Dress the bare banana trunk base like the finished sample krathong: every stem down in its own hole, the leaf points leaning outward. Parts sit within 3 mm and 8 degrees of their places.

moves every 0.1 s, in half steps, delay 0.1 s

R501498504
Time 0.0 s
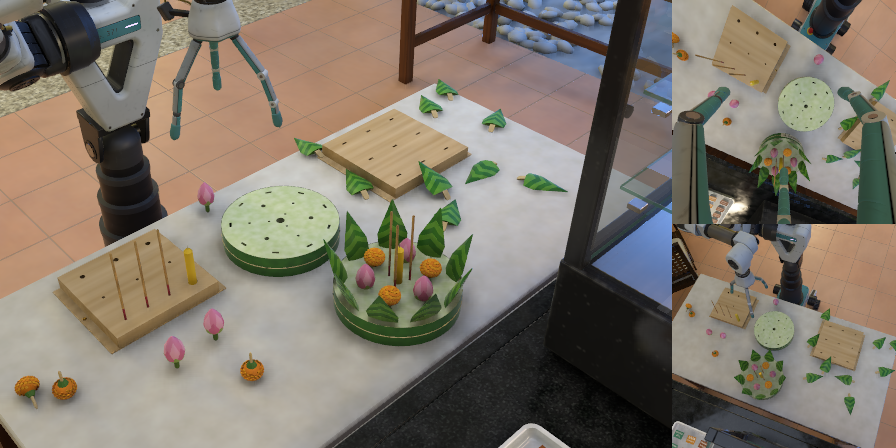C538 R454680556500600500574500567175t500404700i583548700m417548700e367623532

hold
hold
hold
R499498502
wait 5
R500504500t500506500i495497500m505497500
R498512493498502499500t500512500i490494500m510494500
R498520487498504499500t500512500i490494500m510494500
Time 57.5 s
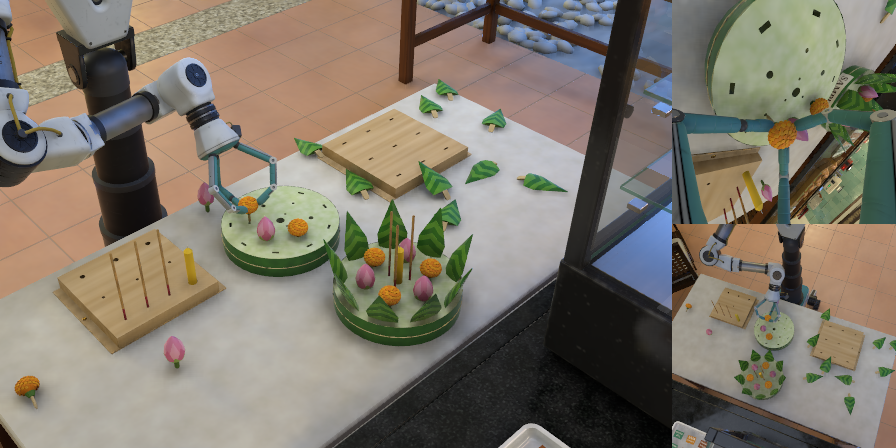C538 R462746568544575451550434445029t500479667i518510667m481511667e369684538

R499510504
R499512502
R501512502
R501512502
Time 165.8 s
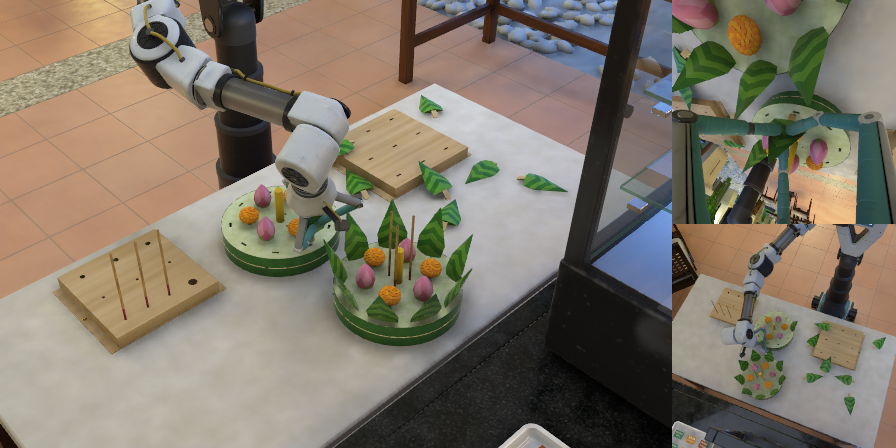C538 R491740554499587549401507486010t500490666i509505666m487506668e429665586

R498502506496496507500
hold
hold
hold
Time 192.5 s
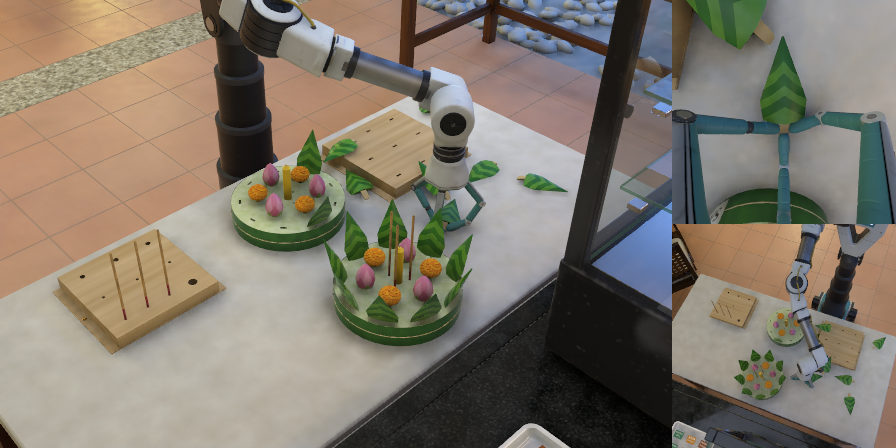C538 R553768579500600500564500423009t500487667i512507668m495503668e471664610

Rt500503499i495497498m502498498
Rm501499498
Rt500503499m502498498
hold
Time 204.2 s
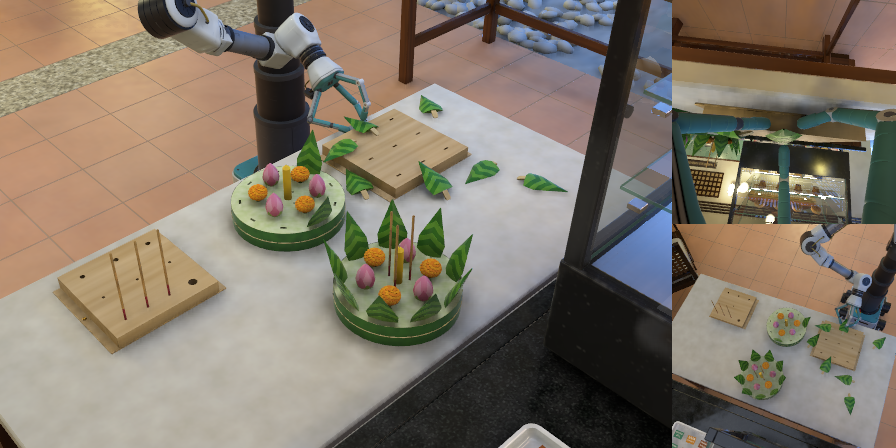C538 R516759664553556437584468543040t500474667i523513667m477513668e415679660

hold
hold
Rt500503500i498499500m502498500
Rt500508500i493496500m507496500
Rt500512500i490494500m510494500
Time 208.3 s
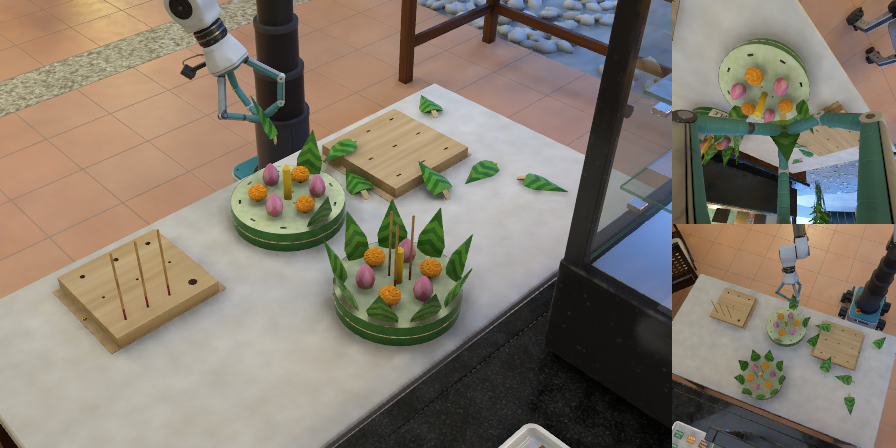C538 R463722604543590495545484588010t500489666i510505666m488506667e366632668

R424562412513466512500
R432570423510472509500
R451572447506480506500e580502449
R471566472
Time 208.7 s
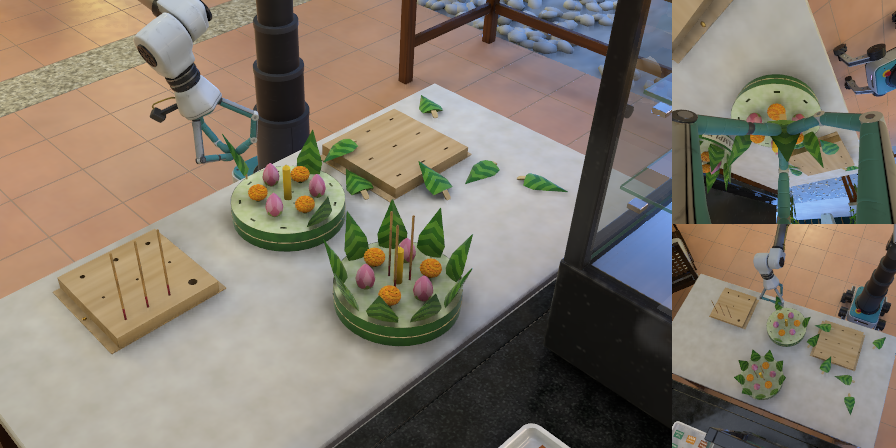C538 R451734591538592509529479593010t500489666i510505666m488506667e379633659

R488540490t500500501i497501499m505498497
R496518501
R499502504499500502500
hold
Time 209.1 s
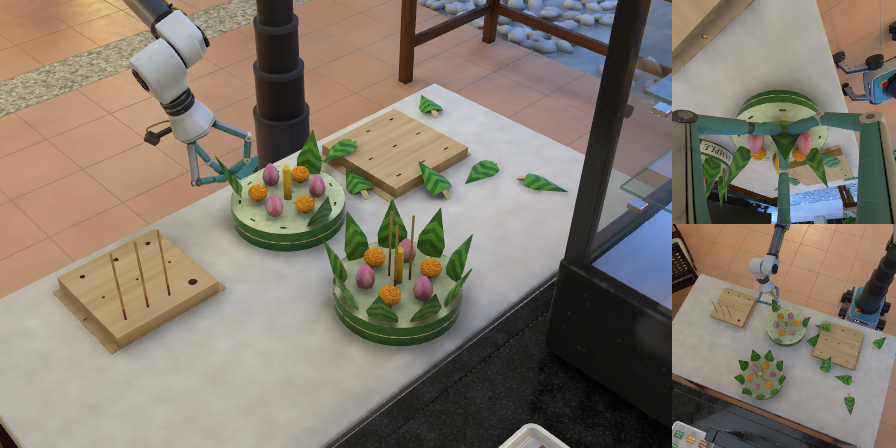C538 R449740589537592510528479594011t500489667i510505666m488506667e383633657

hold
R501500504496506507500
R499504504491510510500
R501506504491510510500
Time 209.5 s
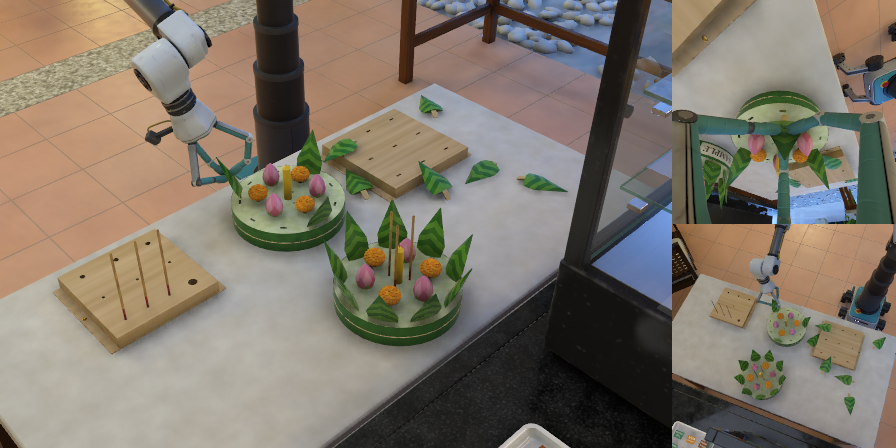C538 R449741589534594507531482593011t500489667i510505666m488506667e382632657

R501504504
hold
hold
hold
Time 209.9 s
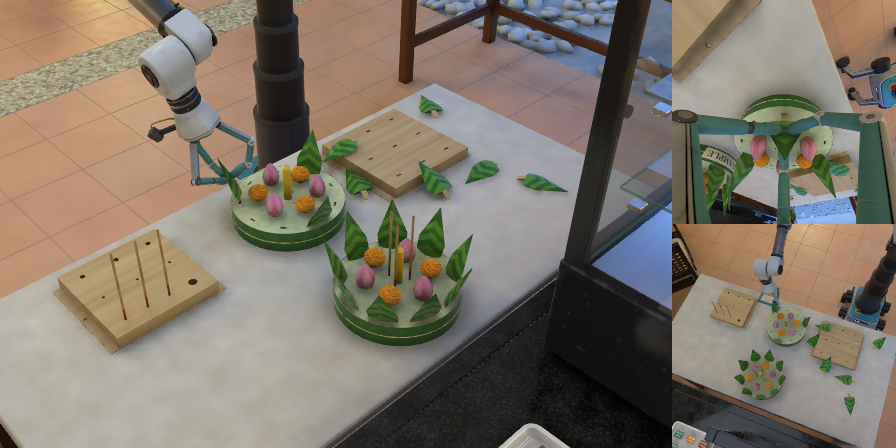C538 R449742589532595504534485593011t500489667i510505666m488506667e382632658

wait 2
Rt500501499
hold
R498496506
Ri497501499
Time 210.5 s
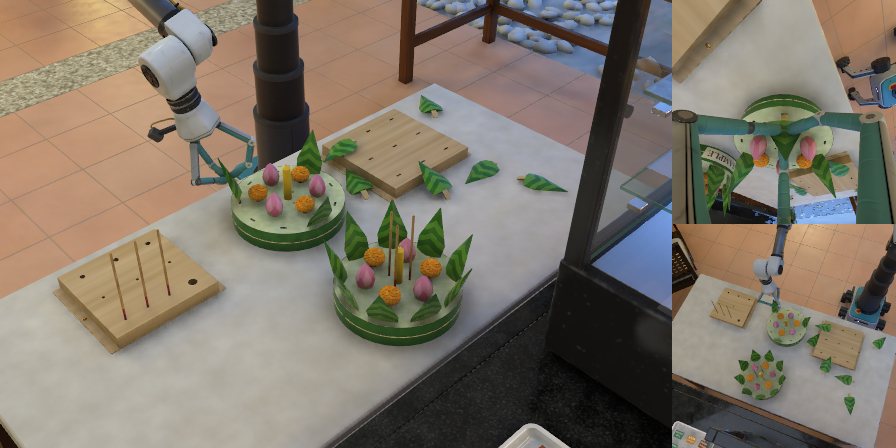C538 R449742589532595504534485593011t500489666i510506666m488507667e382632658

hold
hold
hold
R501494502503498497500
R501492502506498495500
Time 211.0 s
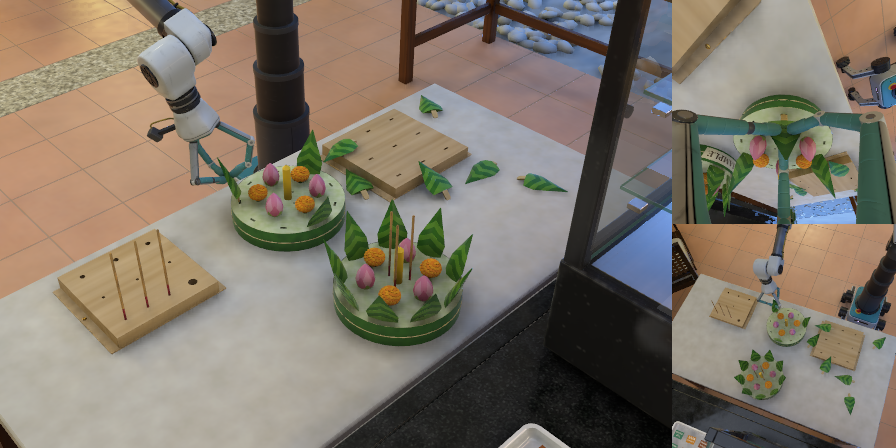C538 R449742589532595504533484593011t500489666i510506666m488507667e382632658

R501494502
R501498504
R501500504
hold
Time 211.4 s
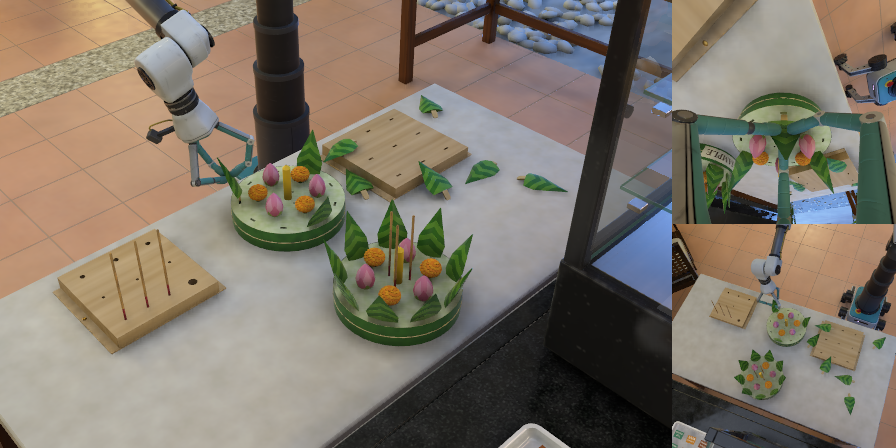C538 R449741589534594507532481593011t500489666i510506666m488507667e383633657

hold
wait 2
R499498504498500499500
R497502503
R497506503
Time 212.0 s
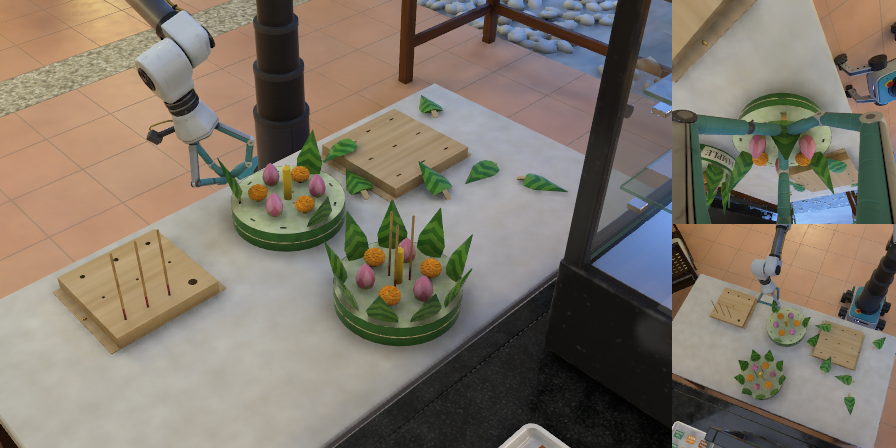C538 R450742589534594506532482593011t500489666i510506666m488507667e382633657

R499508504
R501508502
R501510502
R501510504
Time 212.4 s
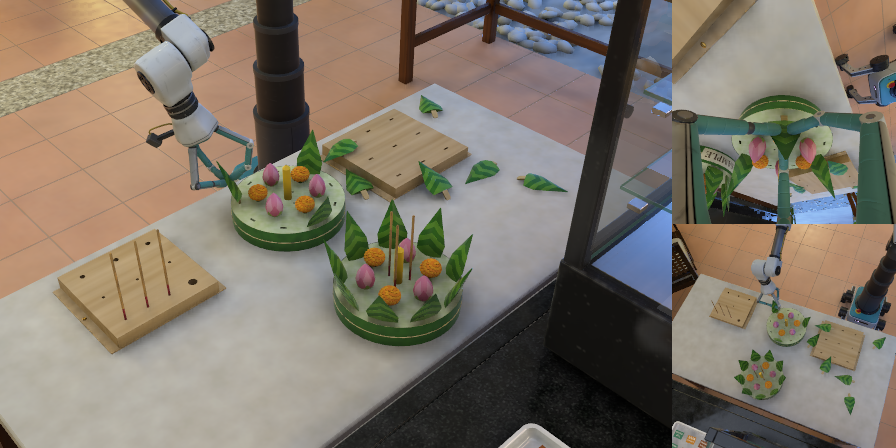C538 R449744589534594506532482593011t500489666i510506666m488507667e383634657

R501510504
R501510504
R501510504
R501510504
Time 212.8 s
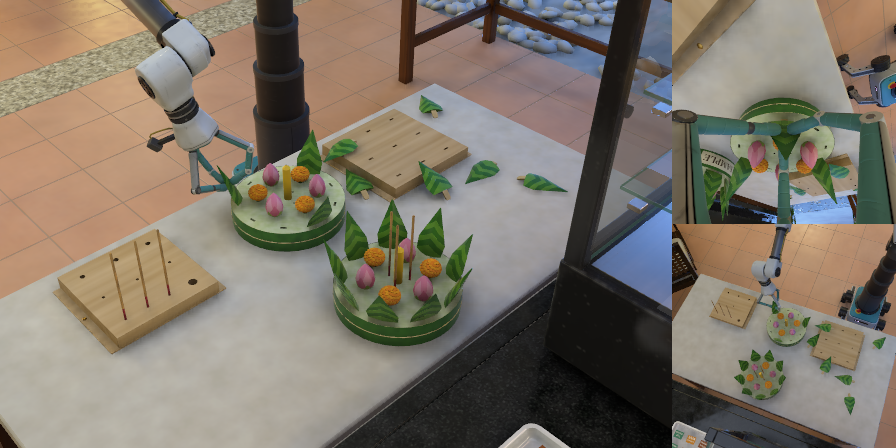C538 R449746589534594506532482593011t500489666i510506666m488507667e384634656

R501508504
R499506504
hold
hold
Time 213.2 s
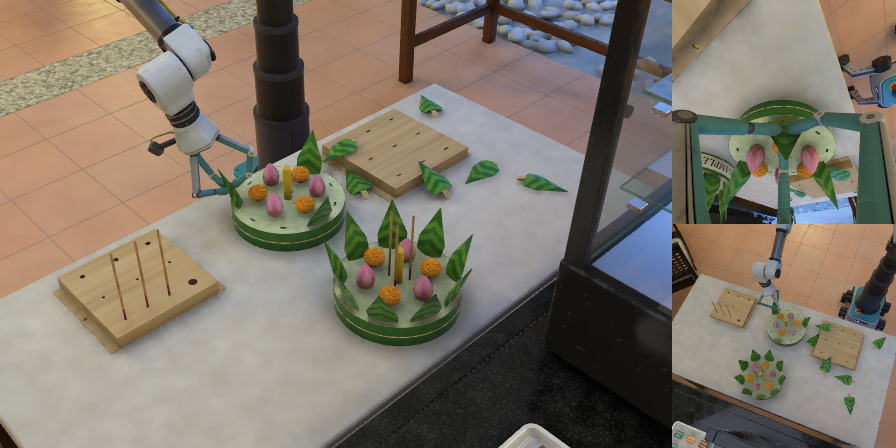C538 R449748589535594506532482593011t500489666i510506666m488507667e385635656

Ri496501499m506497497
R501498504t500501500m507497497
Ri496500499m505497498
Ri499500500m502499499
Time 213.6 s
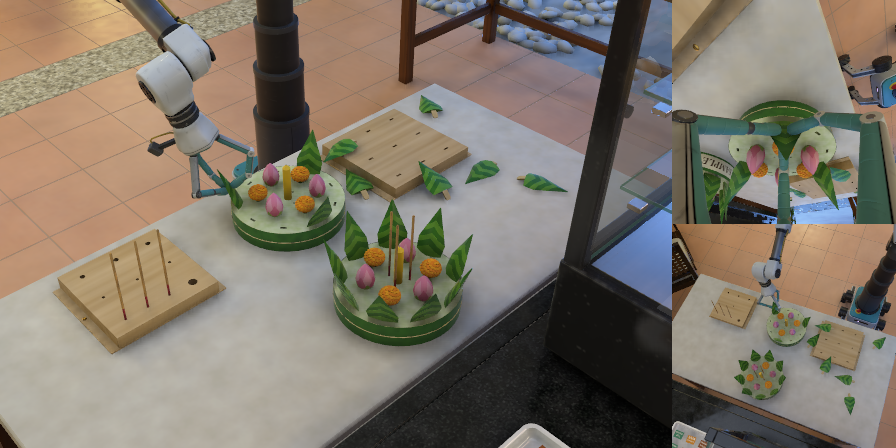C538 R449748589535594506532482593011t500489666i510506666m488507667e385635656

Rt500499500i501500500m499500500
Rt500498500i501501500m499501500
Rt500497500i502501500m498501500
Rt500497500i503502500m498502500
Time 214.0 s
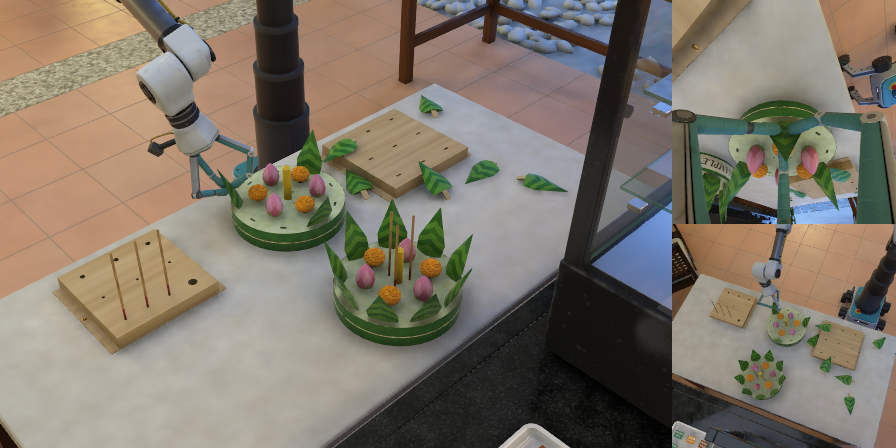C538 R449748589534594506532482593014t500487666i511506666m486507667e385635656

Rt500494500i505503500m496503500
Rt500495501i505503501m497502501
Rt500496501
hold
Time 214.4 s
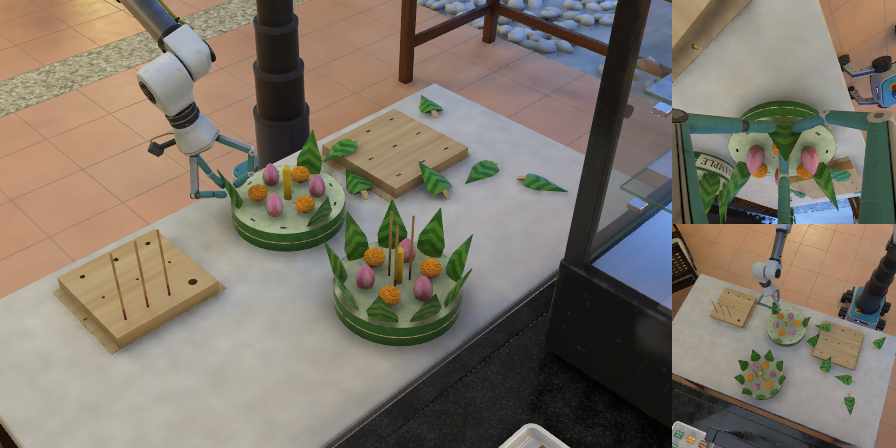C538 R449748589534594506532482593026t500481667i517510667m483510668e385635656

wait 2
R491470501t500494500i505503501m495503500
R483442501500502500500t500489502i510506503m490505502
R492416500503516503500t500485517i509506513m490505513e478474510
R511412504511534505500t500483531i515509531m486508531
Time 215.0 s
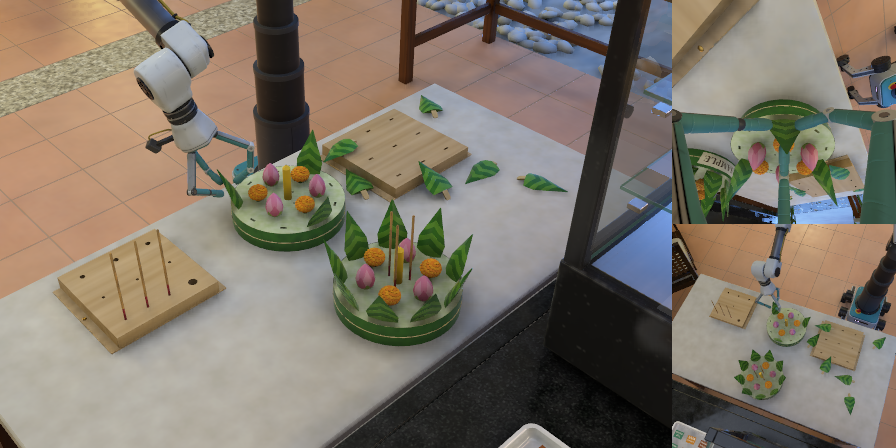C538 R448743588535594506533482593043t500471670i524514670m476514670e381633658

R546428506518556510500t500485524i514508526m487508526
R570452511521572513500t500490510i510506512m490506512
R583470515523582515500t500487503i511506503m489507503
R582478519523586515500t500490502
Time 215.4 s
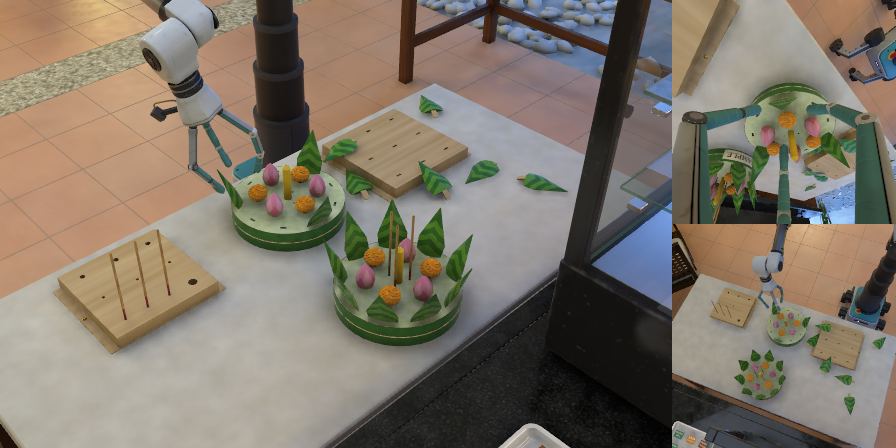C538 R455732589531595504563476574082t500452698i541524698m459523698e384629657

R578480524521590513500e551478478
R573482527521592513500t500499500e550474480
R566482531519594512500e541486483
R560482535517594512500e533492487
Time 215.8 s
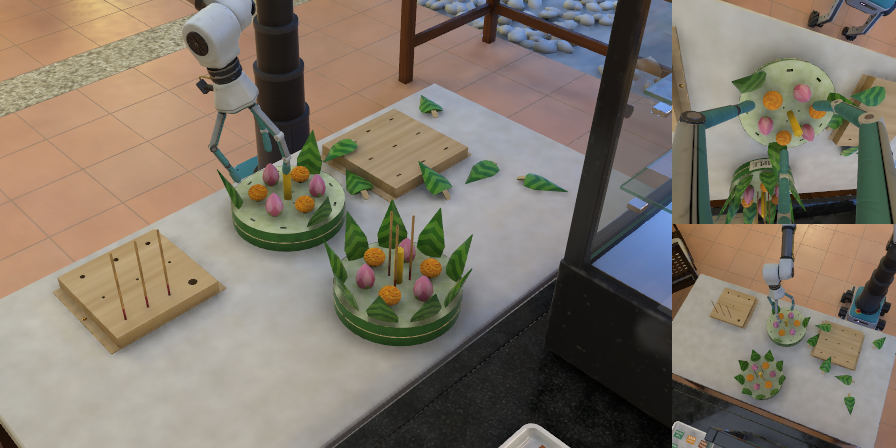C538 R468729592524597502593477528099t500444700i548528699m452528700e391625653

R554486542515596511500e529498488
R552484543514598510500e531492488
R548484548514598510500e530486490
R545484551512598510500
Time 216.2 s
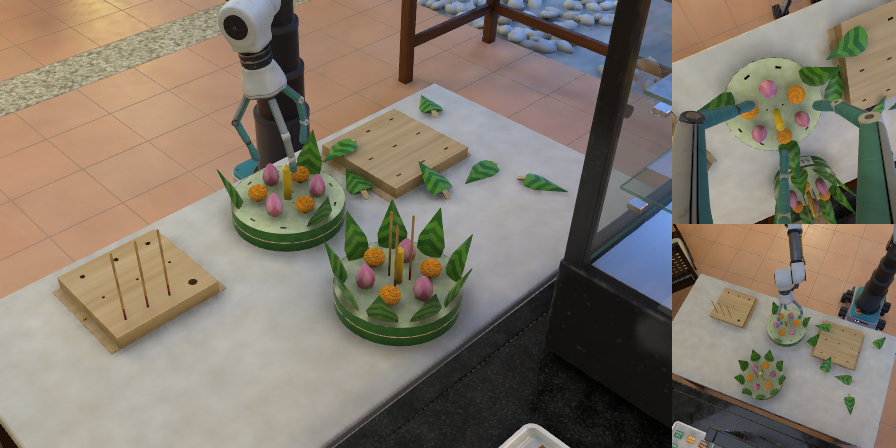C538 R477727599517599499594483470099t500444700i548528699m452528700e396623652

R541484557510598509500
R538484560508598509500e521498494
R532484566506596508500e516504495
R528486571504596507500
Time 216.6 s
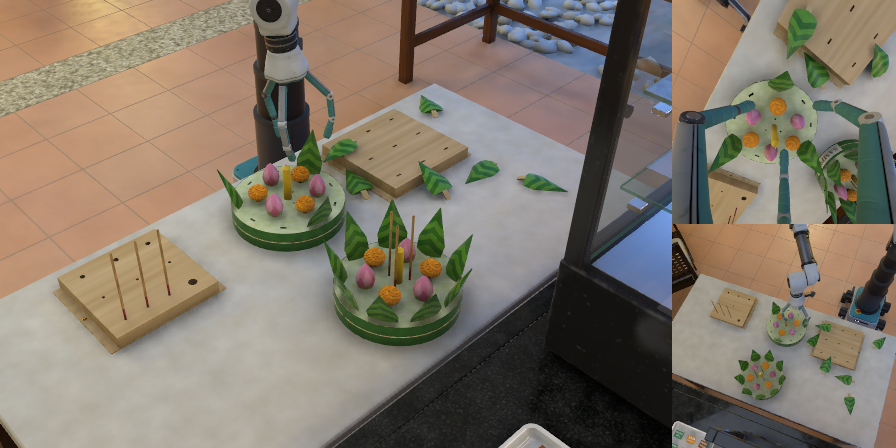C538 R484724608510599497562491422099t500444700i548528699m452528700e400621651

R524486578502594507500
R521486582502592507500
R517490587500590506500
R514502586499586504500e511494497
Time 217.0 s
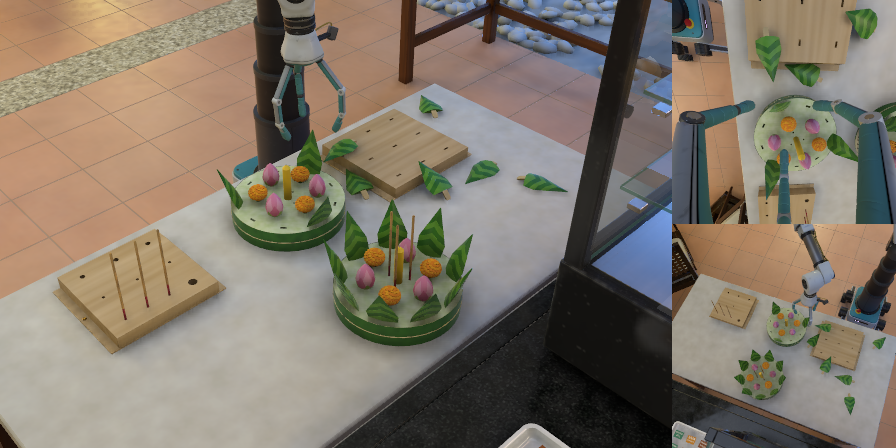C538 R487723621503600494511494401099t500444700i548528699m452528700e402621650

R507538567499568504500
R502574540499546502500
R497592516499524502500
R496582501
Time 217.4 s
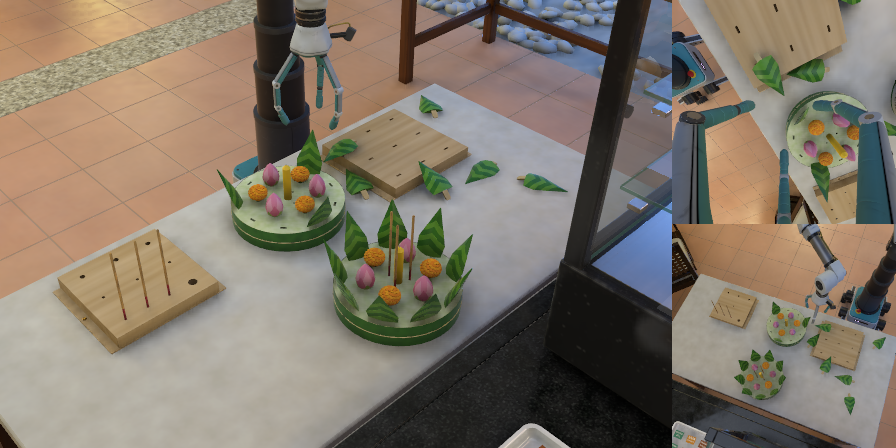C538 R488730631498600493473493404099t500444700i548528699m452528700e406624649

R497550497
R498522499
hold
hold
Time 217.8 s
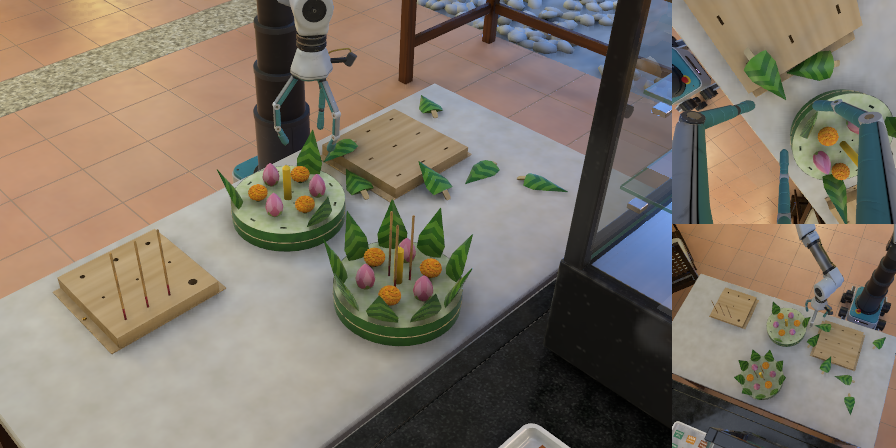C538 R488739630498600493471493405099t500444700i548528699m452528700e407627649

hold
R500516500
R499536498
R497554495e504540499
R496560493
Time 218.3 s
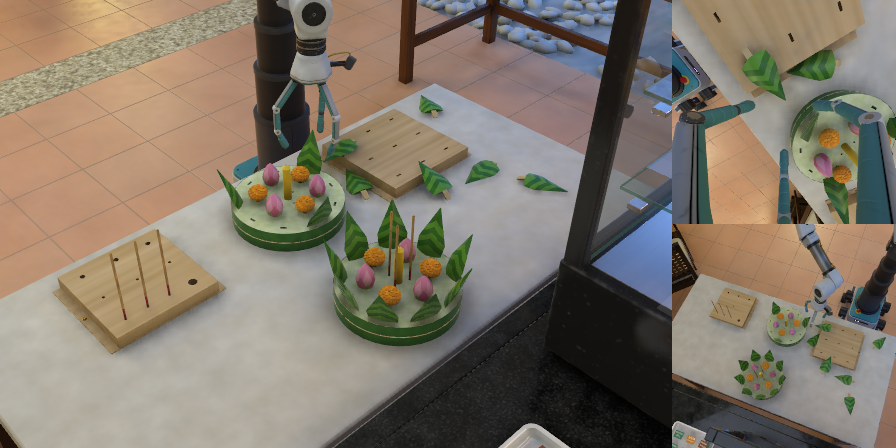C538 R488743629498600493471493405099t500444700i548528699m452528700e408630648

R495556490
R495548488501500498500
R496530486
R495514482
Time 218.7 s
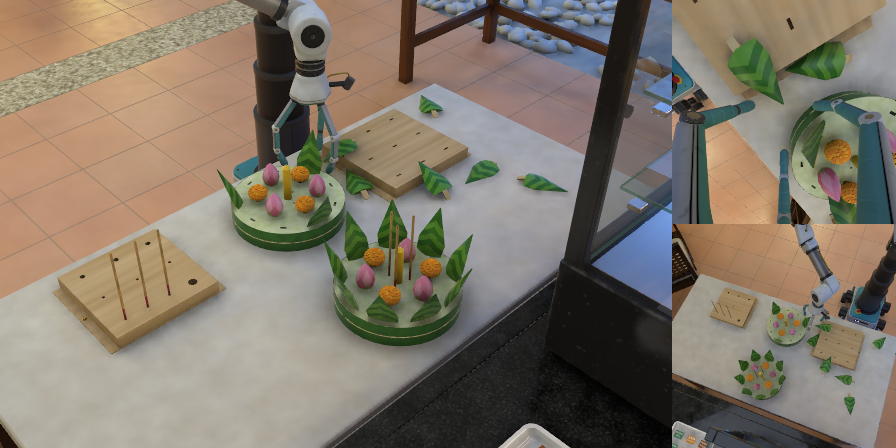C538 R487753627498600494471493405099t500444700i548528699m452528700e410635648

R493502481
R492498479
R491496476
R491498474i500504500
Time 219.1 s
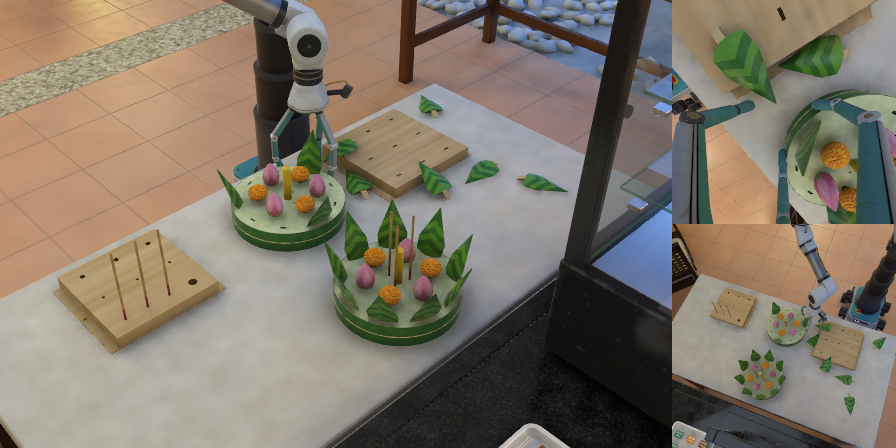C538 R486754624499600494471494405097t500444700i549524699m451523699e409636648

R490498470i500507500m500508500
R490498472i500508500m500509500
R489498474i500508500m500509500
R488498471i500508500m501510500
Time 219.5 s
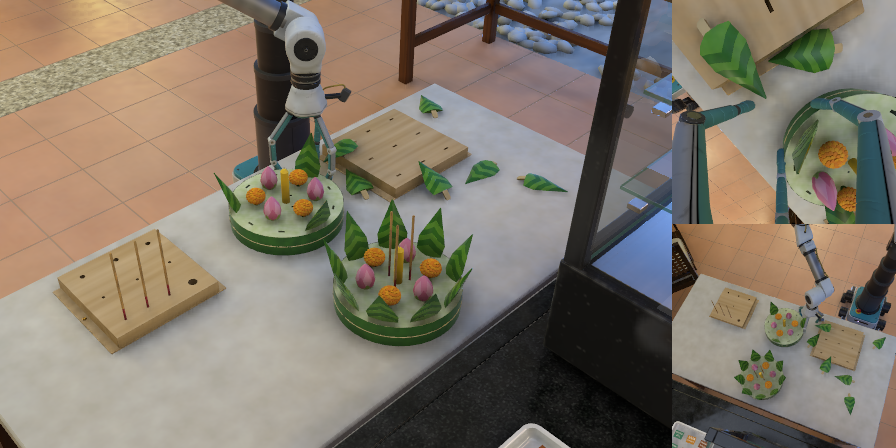C538 R485754620499600494471494405098t500444700i549525699m451524699e409636648

R489498474i499508500m501510500
R489496474i499508500
R493496481i499508500m501509500e507492498
Re507492498
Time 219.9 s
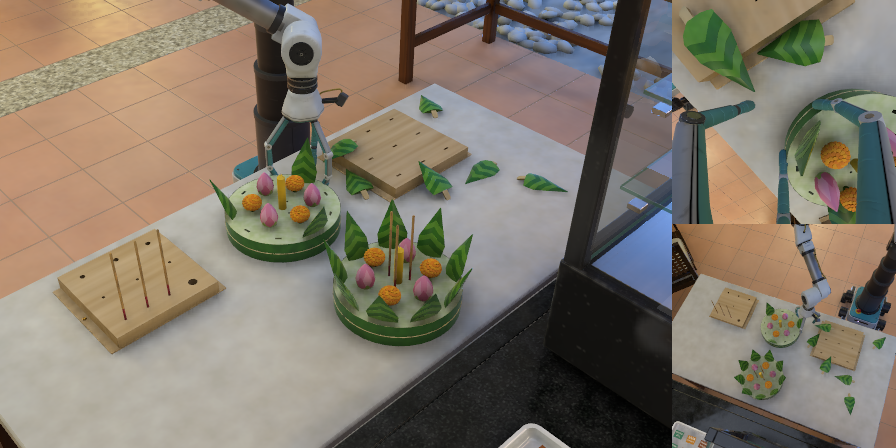C538 R483754616499600494471494405100t500444700i549528699m451528700e409636648

hold
Ri499506500
hold
R498492499t500503500i497502500m502502500
R500474506t500508500i493496500m507496500
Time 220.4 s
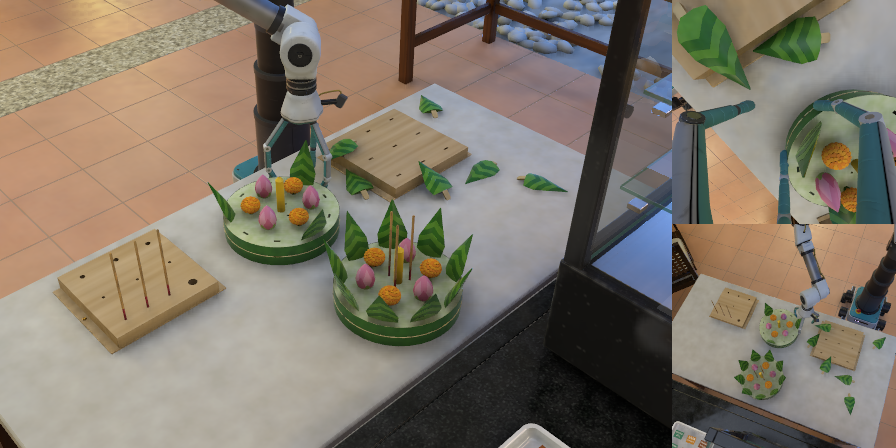C538 R483754615499600494471494405100t500444700i549529700m450529700e410635648

R505448518t500512500i490494500m510494500
R512414537t500512496i490494500m510494500
R517396553499498502500t500512483i490494487m510494490
R527402563501484502500t500512472i490494478m510494480
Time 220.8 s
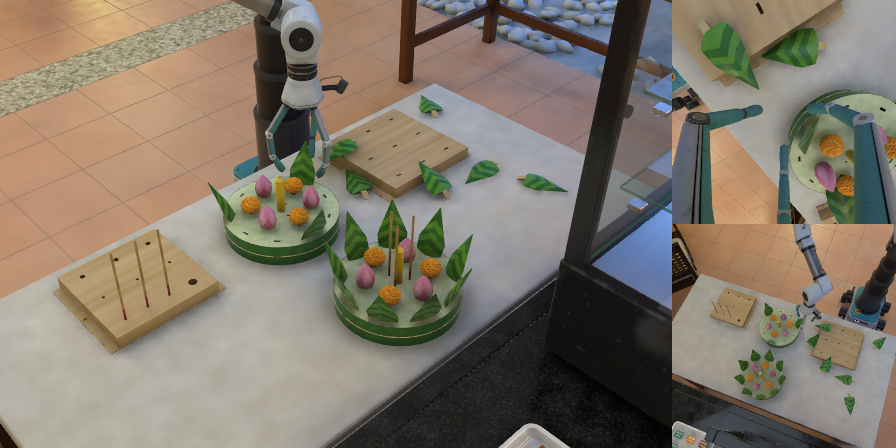C538 R485743620499600493471493405068t500461692i535520696m463521697e406631649

R538428568503464503500t500511475i490494471m510494471
R547468565503444503500t500511486i491495481m509495479
R550500561503430505500t500510496i491495491m509495489e542492492
R551520558505420506500t500506500i492496499m508495498e551496490
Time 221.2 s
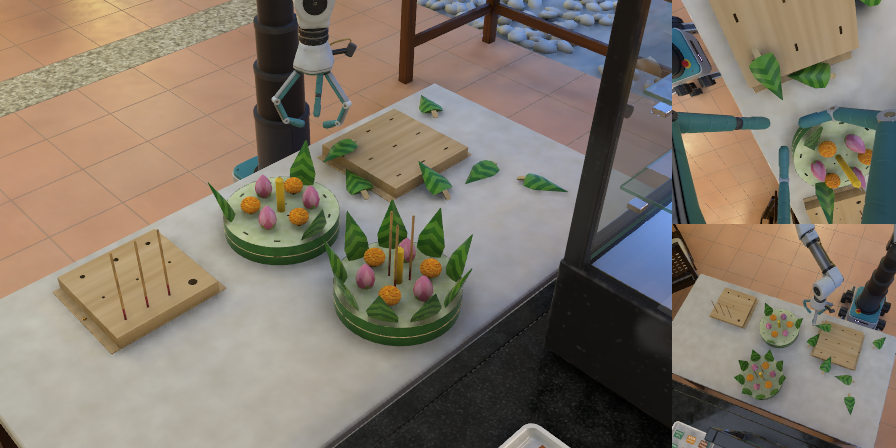C538 R492735631499600494499494400037t500477667i522513668m477513668e409627648

R550524555505416504500t500505500i496497500m505497500e555498492
R549526553505414504500i497498500m504497500
R547526550504414501500t500503499i497498499m503499499
R546526549504414501500t500501500i498499500m502499500
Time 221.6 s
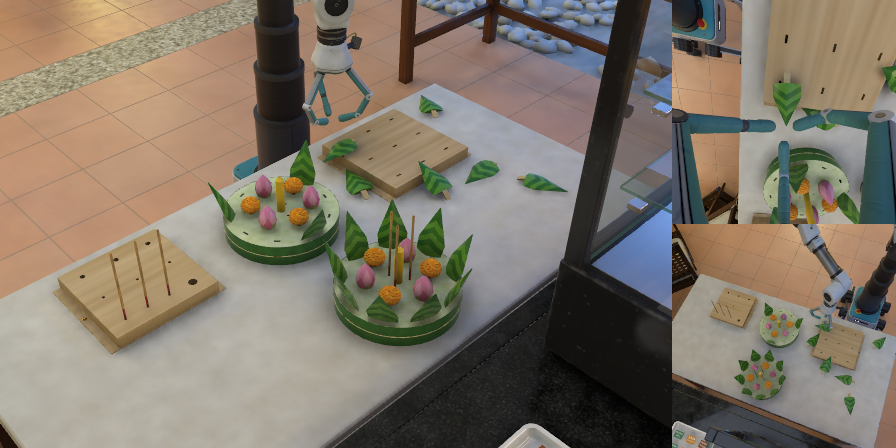C538 R500740640499600496548497413024t500482667i516509667m484509667e418628647

R546526549504416501500
R547528552504416501500e553510497
R549530553504418501500
R546538548504420501500
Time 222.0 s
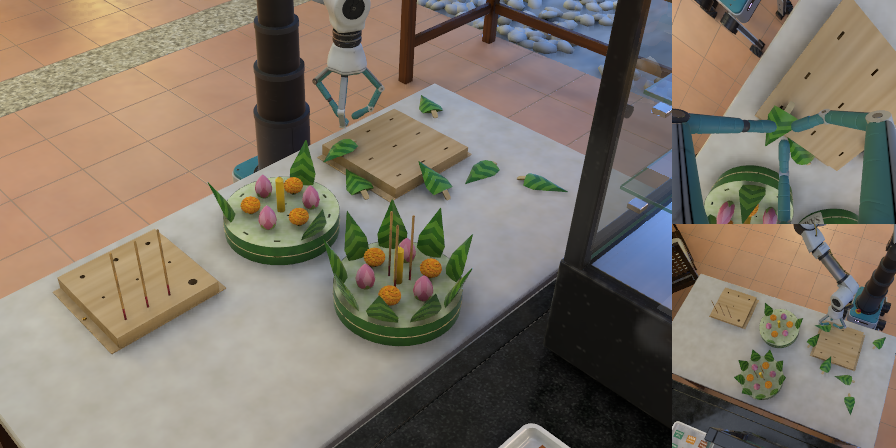C538 R508745648499600498585500447023t500482667i515509668m485509668e428629647

R540546541502428501500
R519552520502450499500
R501550504501472498500
R492534493
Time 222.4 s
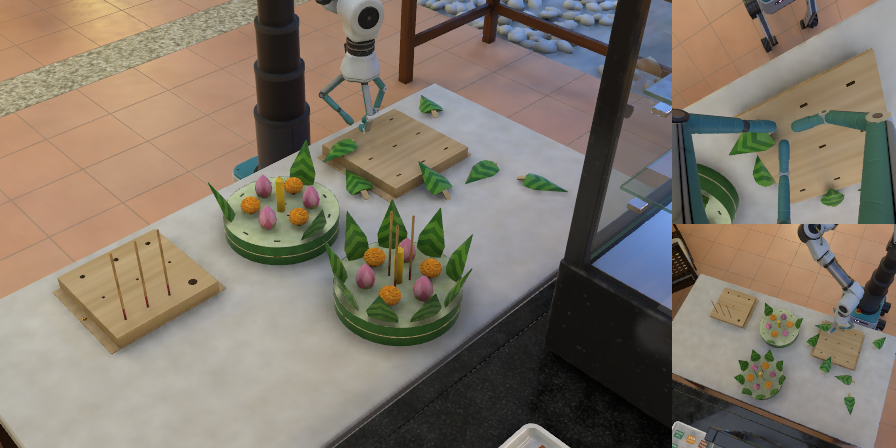C538 R513754653499600500598501479023t500482667i515509668m485509668e434634647

R493516496
hold
hold
hold
hold
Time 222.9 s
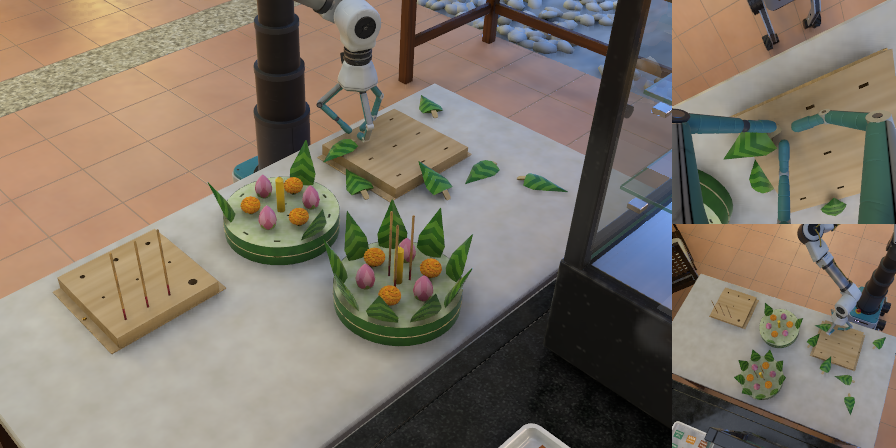C538 R512756652500600499598500480023t500482667i515509668m485509668e434636647

hold
R499498502
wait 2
R499500502
R499504502e502500501
R498508501e502502501
R498510501e502504501
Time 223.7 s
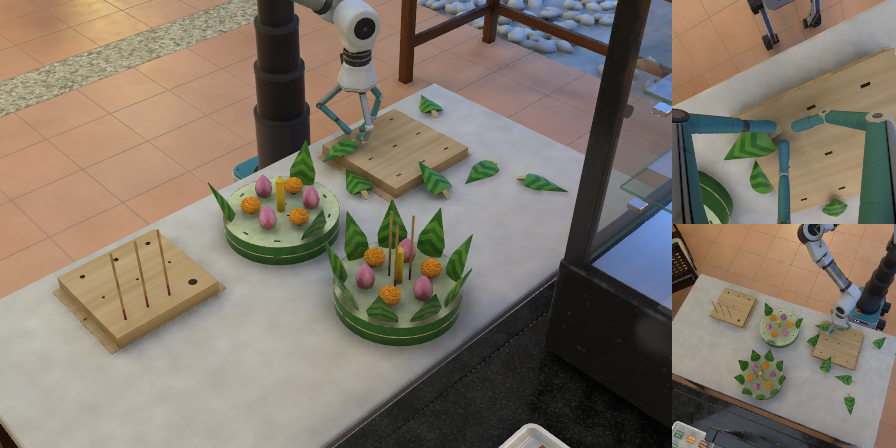C538 R512757652500600499598500480023t500482667i515509668m485509668e434636647

R498510499
R496508499
R497508497
R496508499500500500500
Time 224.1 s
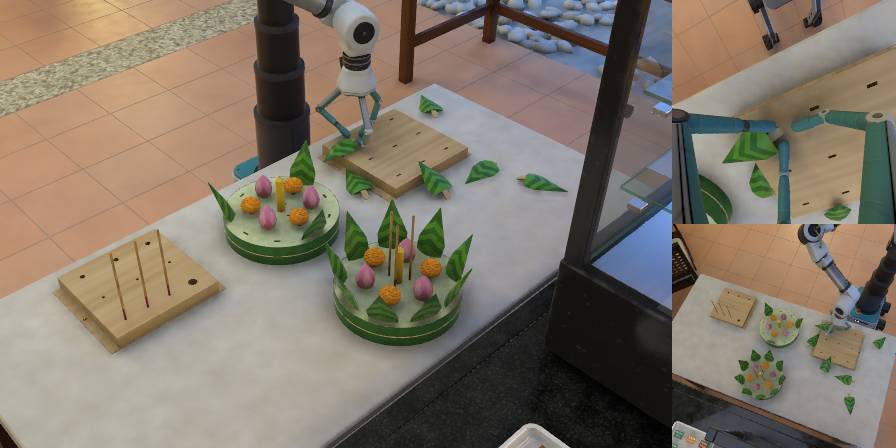C538 R511759651500600500598500480023t500482667i515509668m485509668e434637647

R496506499
R498504499
R498502499
R498502499
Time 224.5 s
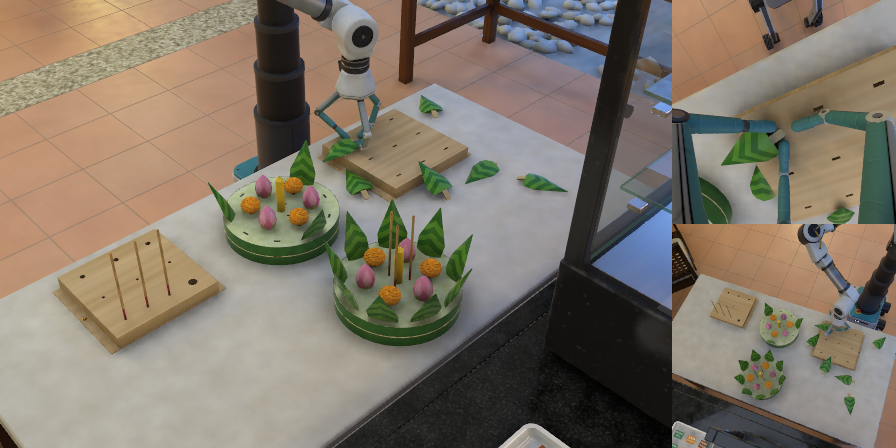C538 R511760651500600500598500480023t500482667i515509668m485509668e434637647

R499504502
R499506502
R499498502
hold
